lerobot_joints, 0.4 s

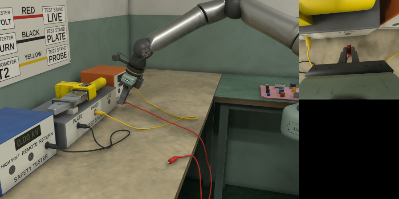R joints -94 -64 -128 82 -71 42 35, 444 -569 59, 25 -31 -92, -73 -68 3, 13. Torso joints 481. Base. Camera 976 500 439, -50 -81 -30, -85 52 0
{"j1.pos": -94.4, "j2.pos": -64.1, "j3.pos": -127.6, "j4.pos": 81.6, "j5.pos": -70.7, "j6.pos": 41.8, "j7.pos": 34.6, "grip.pos": 11, "t1.pos": 481.1, "forward.pos": 0.0, "left.pos": 0.0, "turn_left.pos": 0.0}

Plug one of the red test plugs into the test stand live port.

{"j1.pos": -95.2, "j2.pos": -65.1, "j3.pos": -127.6, "j4.pos": 79.6, "j5.pos": -70.7, "j6.pos": 42.1, "j7.pos": 33.7, "grip.pos": 0, "t1.pos": 481.1, "forward.pos": 0.0, "left.pos": 0.0, "turn_left.pos": 0.0}
